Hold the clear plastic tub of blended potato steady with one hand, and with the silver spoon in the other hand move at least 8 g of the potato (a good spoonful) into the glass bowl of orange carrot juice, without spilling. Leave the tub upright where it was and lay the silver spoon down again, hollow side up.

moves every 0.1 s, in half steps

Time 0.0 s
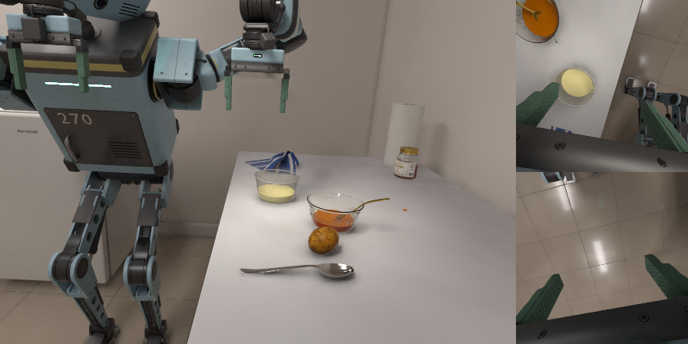C517 R405513417500600499600500498110e330471430 L502522443500600500400500502110e524473517

L500500500500500500489
R506506501503504496500 L511512508497500504500
R514518500510510489500 L530528516495500509471
R526532500517518482500 L549546527494502513500e492512557
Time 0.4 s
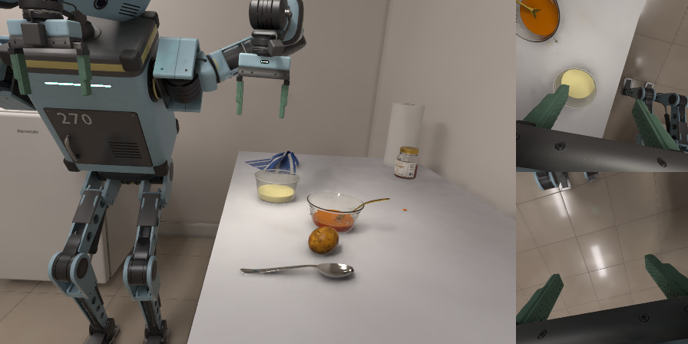C517 R407516417506600504600495493110e329473429 L506526445495600498400495502079e524475521

R538544499522526475500 L564562537492502517475e484512571
R549558498529534466500 L571570542489502521500e486522571
R561568500534540458500 L573570544489502521476
R567572497538544455500 L573572544491502521500
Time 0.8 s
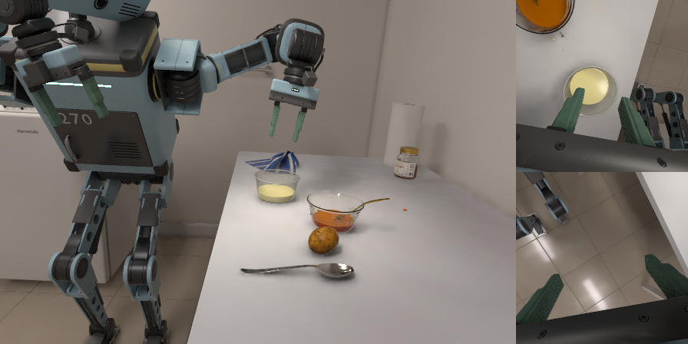C517 R418529417535591521589474463110e326487424 L521541454479597490402480505041e521479535

R567574495539546451500 L571572544491502521489
R568574493539546451500 L556572536492502515500
R568572493541546451500 L537574523495502509500
R566572489541546451500e479616505 L519568511
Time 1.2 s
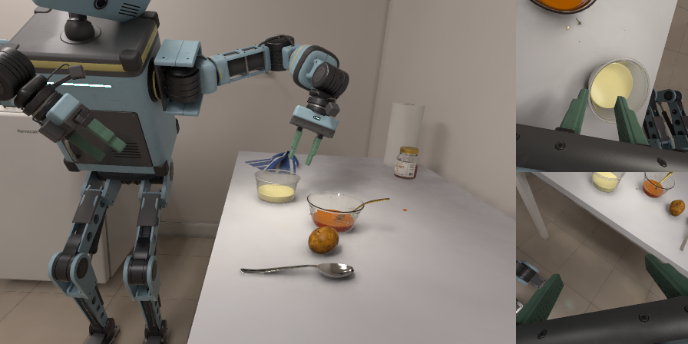C517 R433545415572564527559465427110e320511421 L531556460468594485405469508035e521486539

R564572486539546451500e488620515 L505556505
R563570484539548453500 L502536502
R560568486539546453500
R554562485536542456500 L500502500
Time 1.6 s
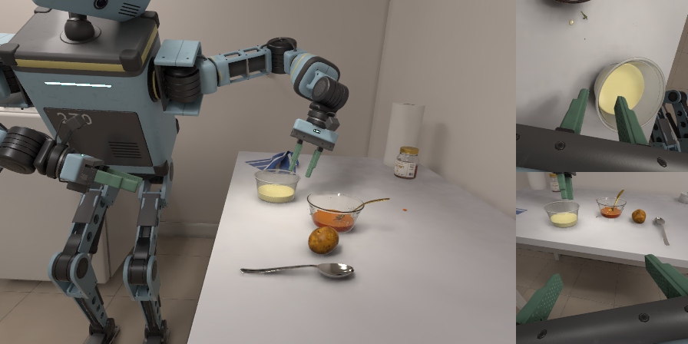C517 R446560412595528512519477404110e320538426 L532563460468594485405469508035e522487538

R546556486531538462500
R540546487525532467500
R534538488522526473500 L500500500
R525530491517520478500
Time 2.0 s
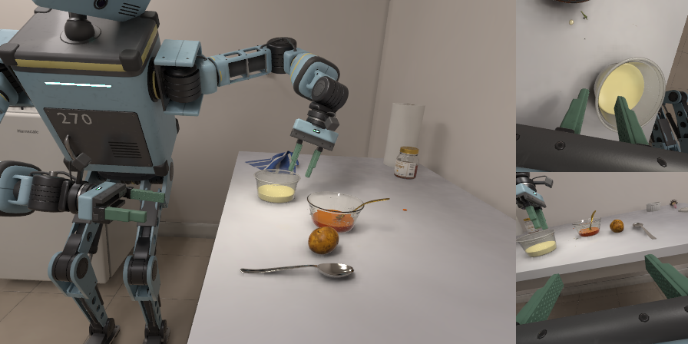C517 R454569410600507496496494400110e327563440 L531563460469594485405469508035e522487538

R517522494510516485500
R508512497507510491500
R502504498
hold
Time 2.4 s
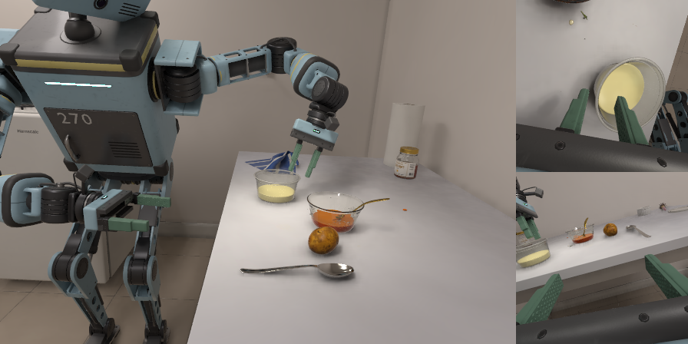C517 R456572409599500488488501401110e331571447 L531563460469594485405469508035e522487538

hold
L501508492500500500496
L500518486500500502492
L497528490
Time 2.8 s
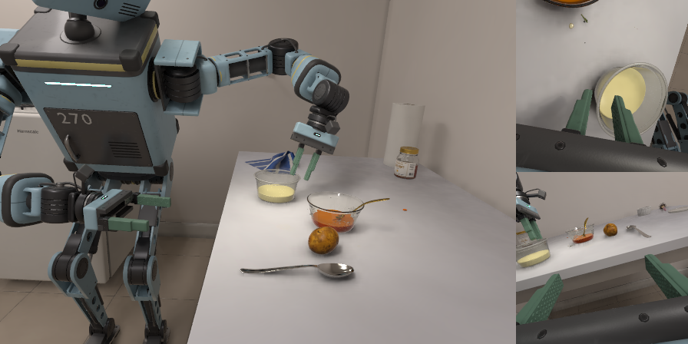C517 R456572409599500488488500401110e331571447 L531565459468593485405469508027e523488536

L494532497
L494528501
L496522501500500498472
hold
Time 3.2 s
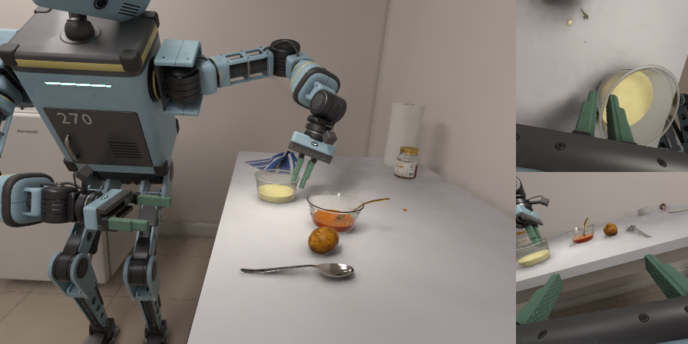C517 R456572409599500488488500401110e331571447 L530571458468594485405469508008e524489535

hold
hold
hold
L500496500
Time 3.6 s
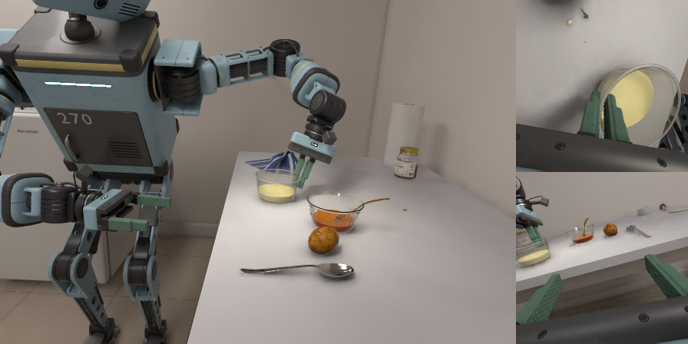C517 R456572409599500488488500401110e331571447 L530571459468594485405469508007e524489535

L500490500
L500478500
L500470500
L500478500
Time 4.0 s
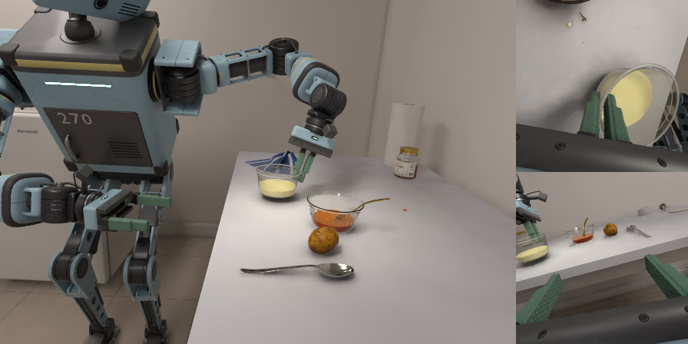C517 R456572409599500488488500401110e331571447 L530566459469594485405470508007e524488536

L500492500500500502500
hold
hold
L486498482
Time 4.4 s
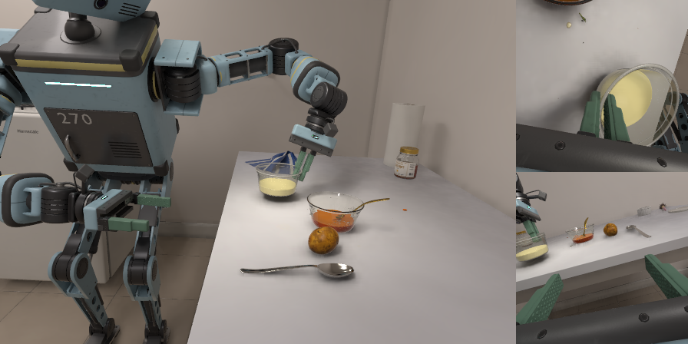C517 R456572409599500488488500401110e331571447 L530566458468594485405469508007e524488536

L473496462
L459496442
L451494429
L444494420500502502500e524528443
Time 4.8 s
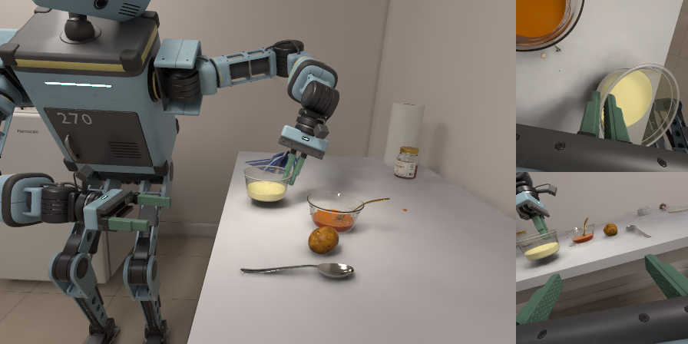C517 R456572409599500488488500401110e331571447 L521565445468594485405469508007e527490528

L440496417e525536437
L436496419e521536432
L434498422e517538432
L429500426
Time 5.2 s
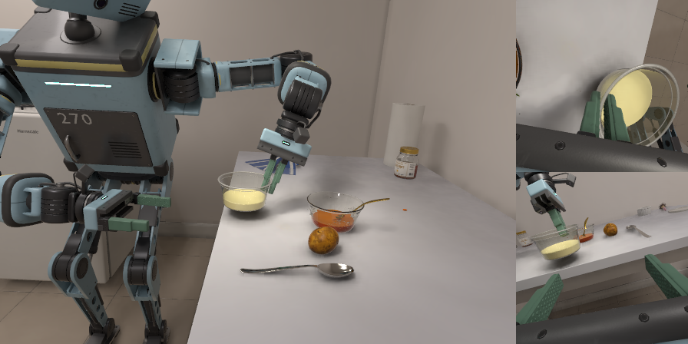C517 R456572409599500488488500401110e331571447 L507565428468594486405469509007e532498514

L427500430
L426502434
L426504436
L433506445
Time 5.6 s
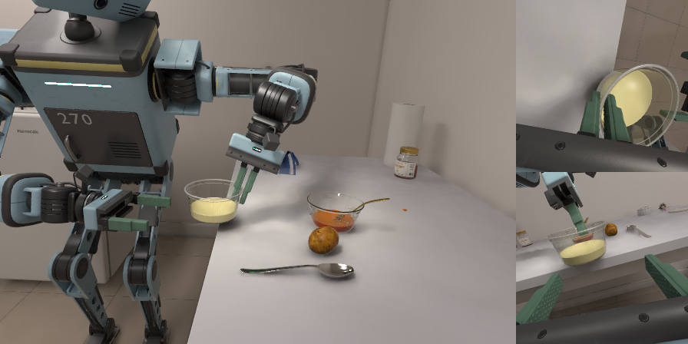C517 R456572409599500488488500401110e331571447 L492565413468594486405469509007e534508497

L444504454
L456502464
L469500476
L483500488
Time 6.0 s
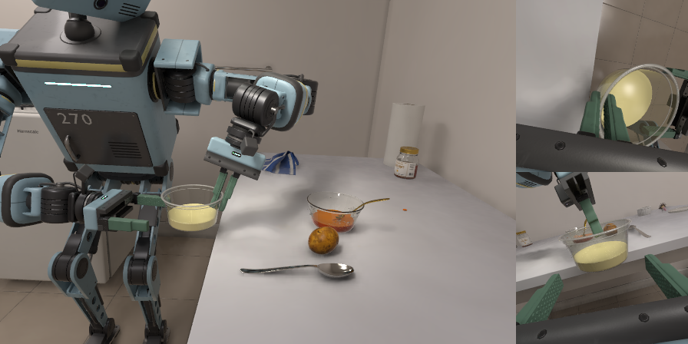C517 R456572409599500488488500401110e331571447 L483566406468594485405469509007e532515486

hold
hold
hold
R523500497
R545498494
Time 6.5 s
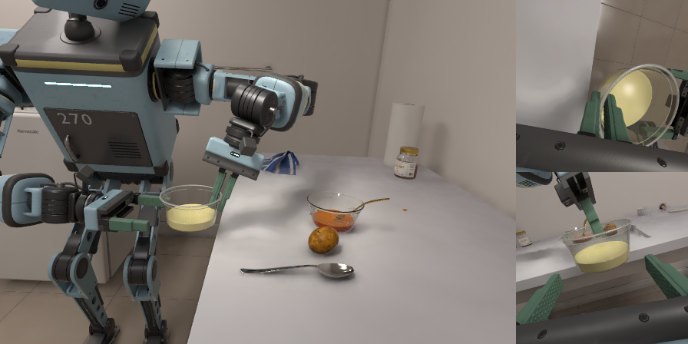C517 R458572409599500488488500401110e333571447 L483566406468594485405469508007e532515485

R558498492498500500500
R560498490
R556496491
R547494494
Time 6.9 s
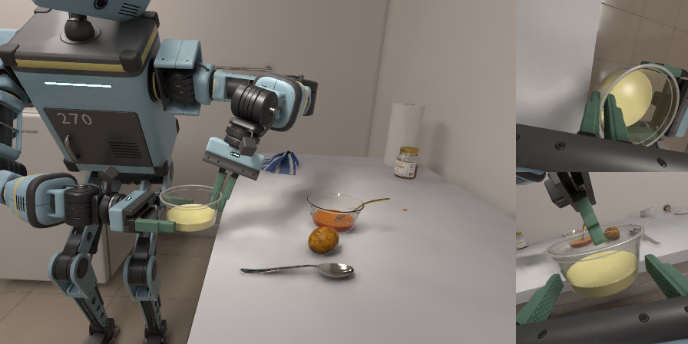C517 R470571407599500488488500401110e347569450 L483566406468594485405469509007e532515485

R537490495
R527488496500500502494
R513492496
R504498499500502500494
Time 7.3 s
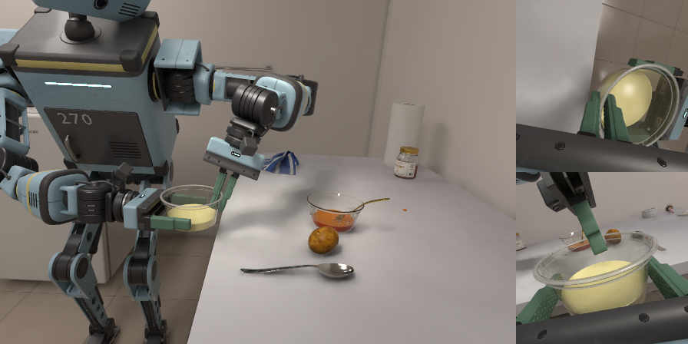C517 R476570407599500489489499401106e354566449 L484566406468594485405469508007e532515486

hold
hold
hold
R500498500 L500500500
hold
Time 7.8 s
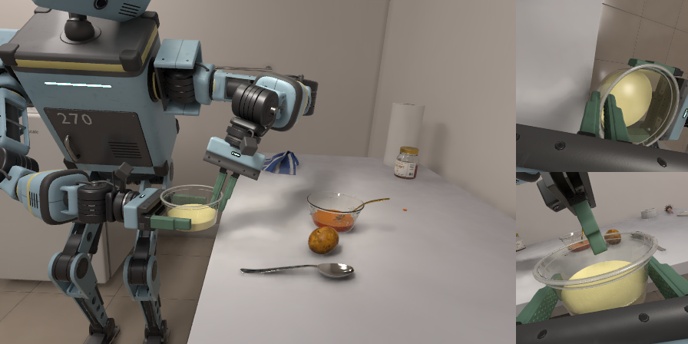C517 R476570407599500488488499401106e354566450 L484566406468594485405469509007e532515485

hold
hold
L500500500500500500525
hold
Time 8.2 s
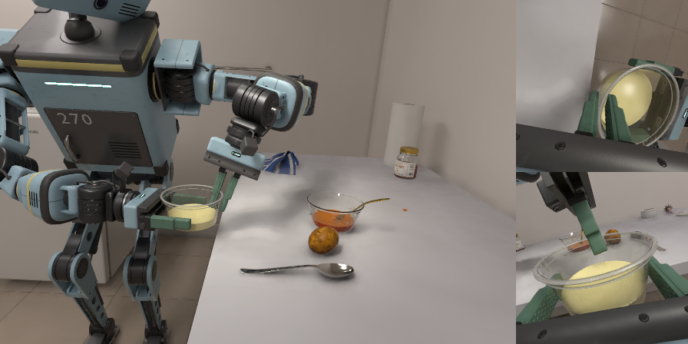C517 R476570407599500488488499401105e354566449 L484566406468594485405469509018e532515485

hold
hold
L502492500
R500500500500500500494 L504472501
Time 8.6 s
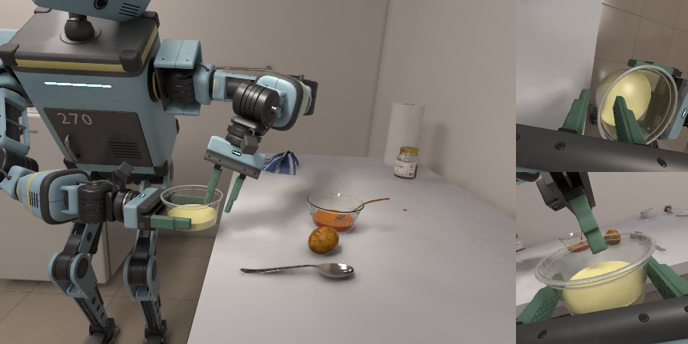C517 R476570407599500488488499401104e354566450 L484564406468594485405469509032e532515486

L510454497500496498500
L517450490501490496500
L523462481501478494500
R500498500500500500504 L528484470499464490500
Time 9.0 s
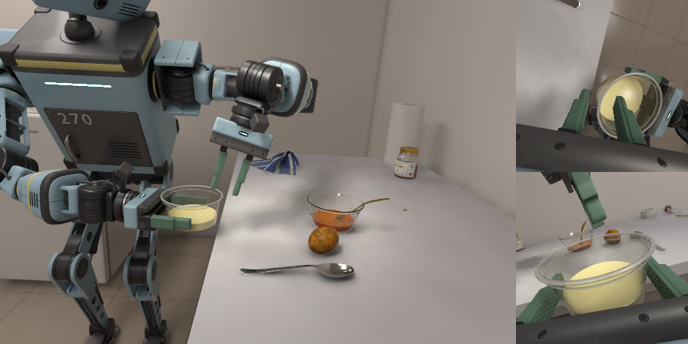C517 R476570407599500488488499401103e354566450 L488555403473595482404472497032e532514485

L532502460498452484500
R500500500 L539508453497440479500
L541510449497434479500
L543510449497432477500
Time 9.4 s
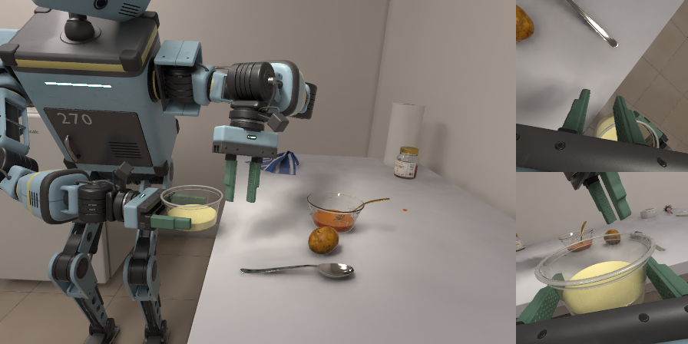C517 R476570407599500488488499401103e354566449 L497557393498597474412485454032e530517478

L543510451497432477500
L543510453497432477500e474514442
L543510453497432477500
L542508455497432477500
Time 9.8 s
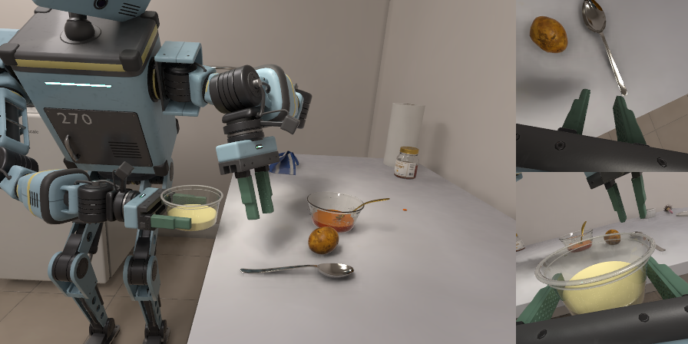C517 R476569407599500488488499401103e354566450 L507559382526594479445497417032e524521466

L540508457497436477500
L537506463497440479500
L533506468496448481500
L528508473498456484500
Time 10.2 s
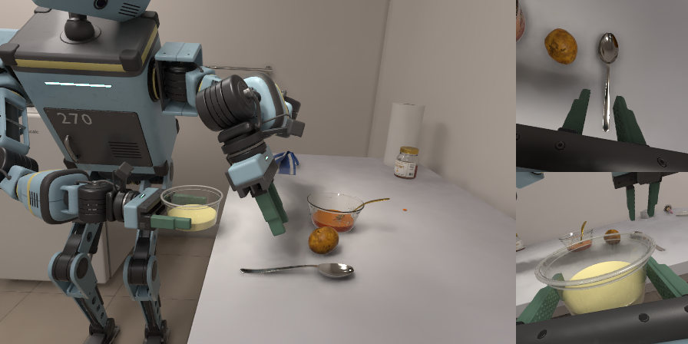C517 R476570407599500488488499401103e354566450 L515561375545589493485500401032e515524452

L519520480500466488500
L512544487499478492500e479510479
L507560495499490496500
L502556498
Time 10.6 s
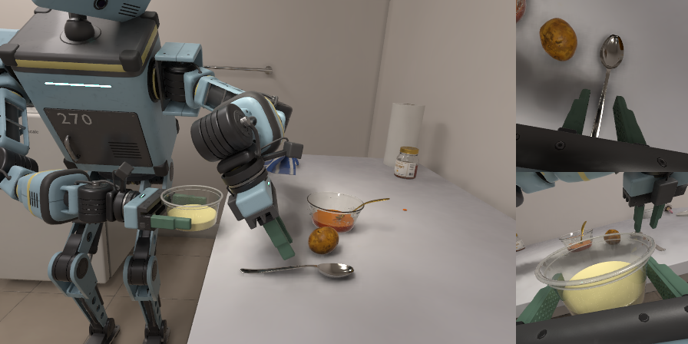C517 R476570407599500488488499401103e354566449 L517571372550587500500500400032e510527447

L500540500
L500520500
hold
hold
L500500502500500500494
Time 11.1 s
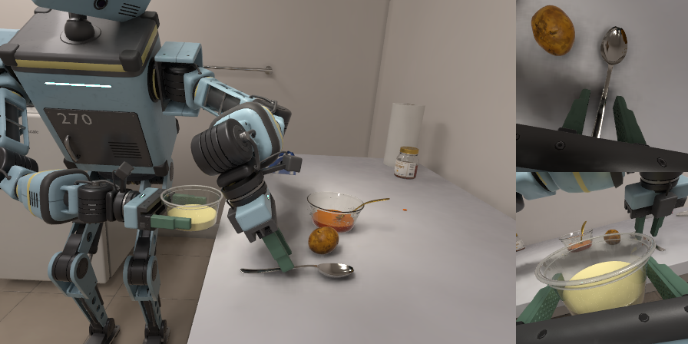C517 R476570407599500488488499401103e354566449 L517574372550587500499500400032e510529447

L502502500
L504506499
L504510499
L506510499
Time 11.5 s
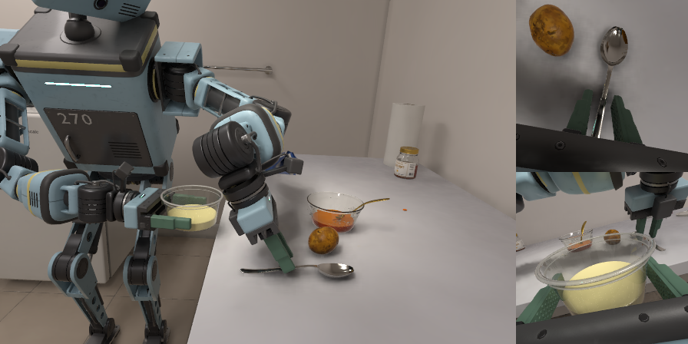C517 R476570407599500488488499401103e354566449 L518576372550587500499500400026e510529447

L506510499
L504510499
L504510499
L502510498
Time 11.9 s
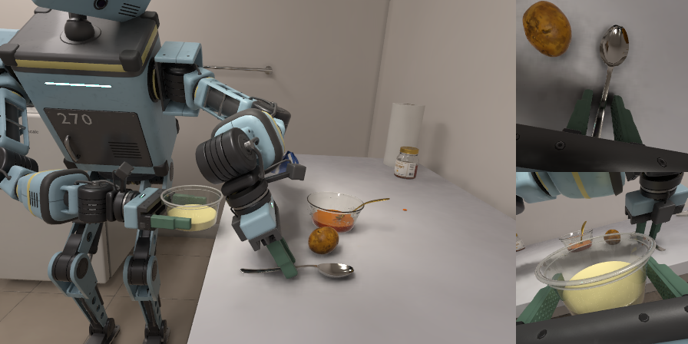C517 R476570407599500488488499401103e354566449 L519578372550587500499500400026e510530447

L500510498
R500500500 L500500500
hold
hold
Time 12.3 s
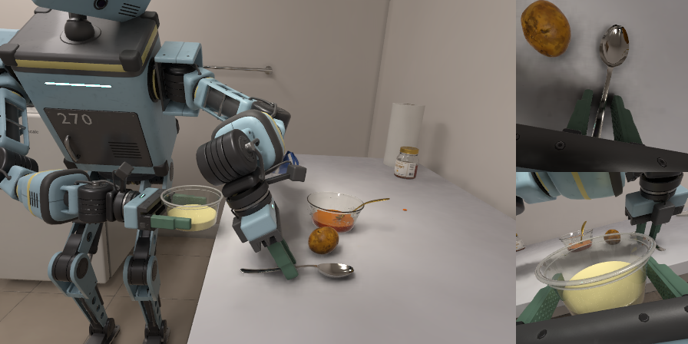C517 R476570407599500488488499401103e354566450 L519578371550587500499500400026e510530447

hold
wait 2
L500500500500500500474
hold
hold
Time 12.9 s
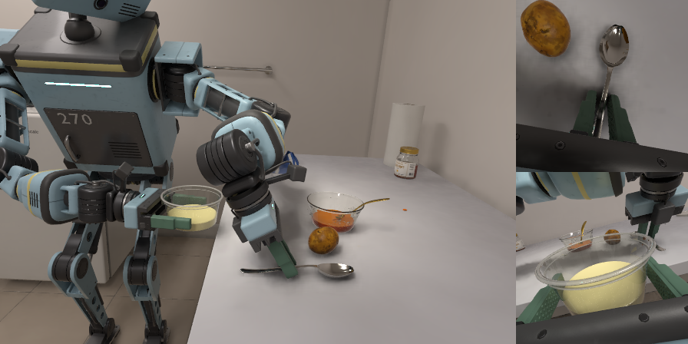C517 R476570407599500488488499401103e354566450 L519578371550587500499500400010e510530447

hold
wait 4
L500498500
L500492500
L500484500
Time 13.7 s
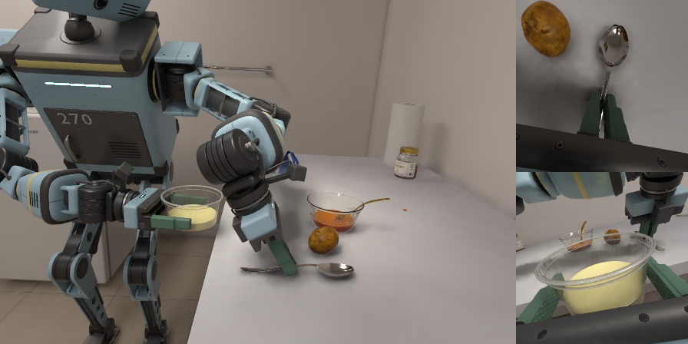C517 R476570407599500488488499401103e354566450 L519578371550587500499500400007e510530447

L500474500
L500466500
L500462500
L500466500
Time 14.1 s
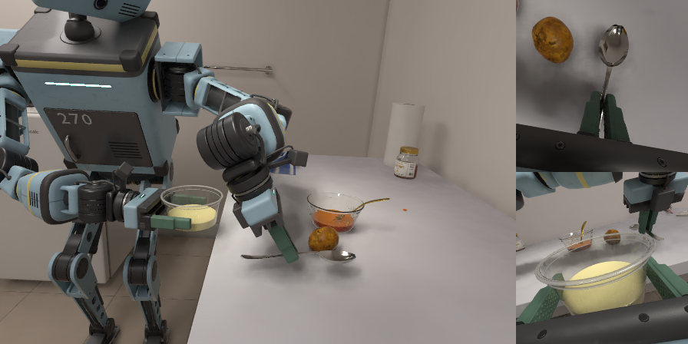C517 R476570407599500488488499401103e354566450 L519571371550587500499500400007e510528447

L500478500
L500492500
hold
hold
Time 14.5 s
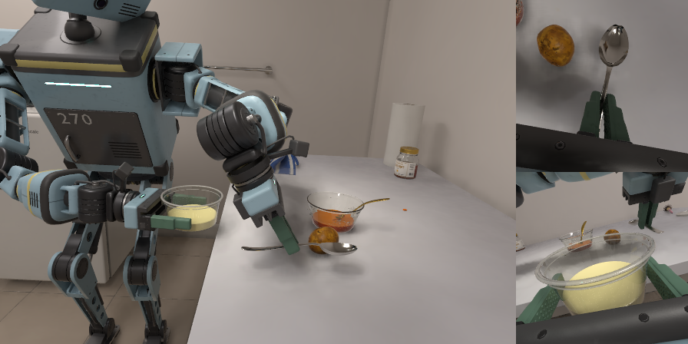C517 R476570407599500488488499401103e354566450 L519568371550587500499500400007e510527447

L498470500
L498442502500502500500
L494436515500518502500
L488450531502538502500
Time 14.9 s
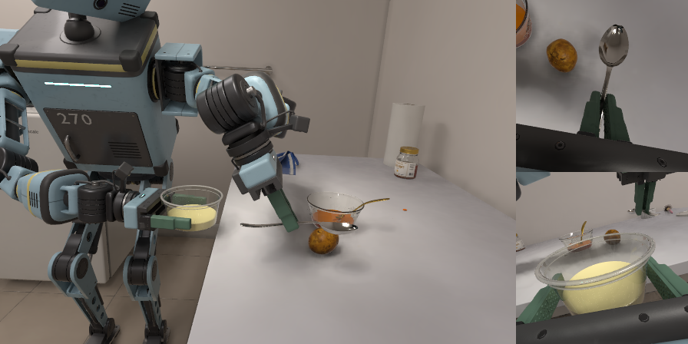C517 R476570407599500488488499401103e354566450 L518557374549587495489500401007e512524448

L484468544501558504500e561480573
L479484554503570506500e565478587
L474490559503576506500e560476595
L472492559503576506500
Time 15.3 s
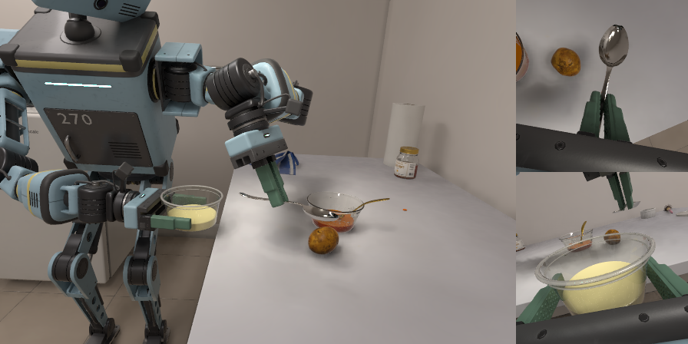C517 R476570407599500488488499401103e354566449 L513553385538588472441500419007e525519466

L474492555503570504500
L477494551503562504500
L480494542504552503500
L483494534502542502500
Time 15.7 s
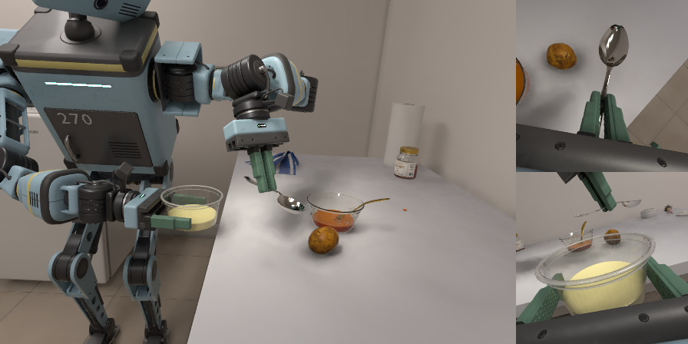C517 R476570407599500488488499401103e354566450 L508551395521589461412500452007e532514484

L488496527502532502500
L491496523502526502500
L488496527502532502500
L485494536502540502500
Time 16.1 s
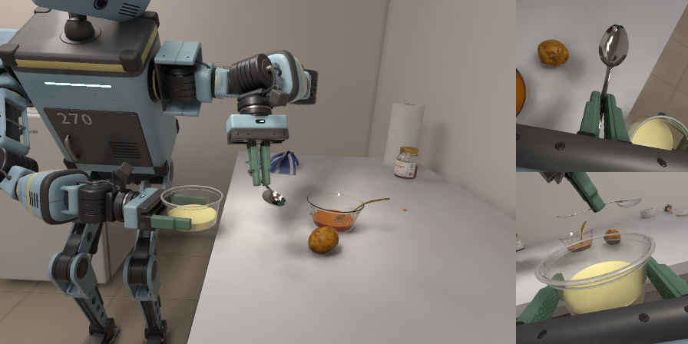C517 R476570407599500488488499401103e354566450 L505551401510590458403499475007e533510493

L479492548504552501500
L476490557504564501500
L473490565504572501500
L472490571506576501500e496478560
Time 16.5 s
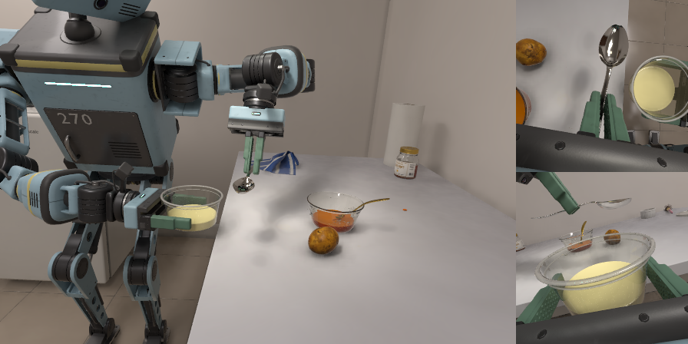C517 R476570407599500488488499401103e354566450 L500549414490591461403499524007e533502507

L475490567506572501500e495486550
L478490560504566501500e495490538
L477492547506556499500e498498516
L475492535509544495500
